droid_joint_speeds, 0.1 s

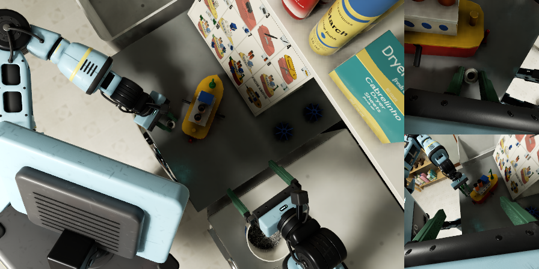R joints 101 43 -30 108 -67 89 -6, 458 -144 317, 5 80 -60, 97 -18 -17, 110. L joints 135 55 -125 131 -97 31 0, 410 127 17, 15 -57 -80, -96 -27 1, 30. Torso joints 382. Base. Camera 405 -33 1069, 5 6 -100, 73 -69 0

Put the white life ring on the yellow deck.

[0.00, 0.00, 0.00, 0.00, 0.00, 0.00, 0.00, 0.00, 0.11, 0.04, 0.06, 0.05, 0.17, 0.09, -0.06, 0.83, 0.000, 0.000, 0.000, 0.00]
